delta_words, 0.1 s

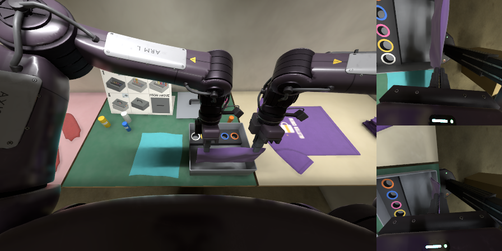R 247 428 196, 0 94 -34, 0 -34 -94, 3. L 65 425 196, 0 94 -34, 0 -34 -94, 2. Base. Head 0 55. Camera 661, 0 82 57, 100 0 0

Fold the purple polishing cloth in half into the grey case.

R left 2 up 1 tipaway 0 open 3 L left 2 tipaway 0 close 2 B500499500
